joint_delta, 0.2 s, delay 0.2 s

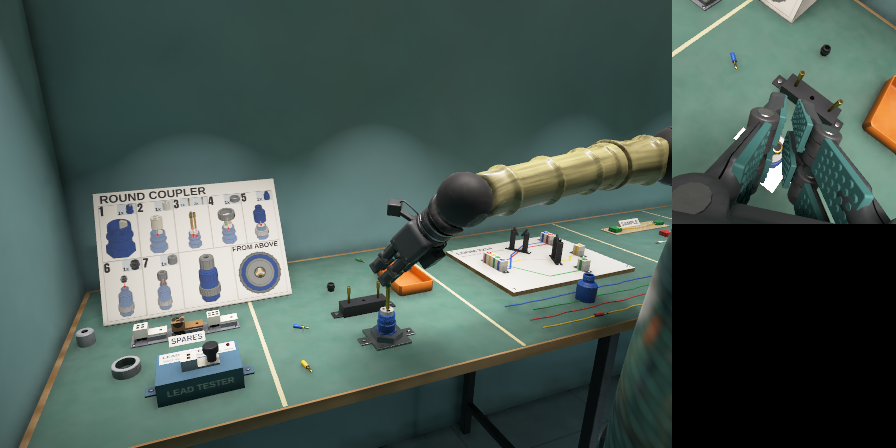R joints 96 64 81 138 47 74 79, 658 -218 151, 68 3 -73, 4 -100 0, 9. Torso joints 585. Camera 127 358 496, 72 -62 -31, -65 -76 -2

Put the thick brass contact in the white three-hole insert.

R493500493500487496505491
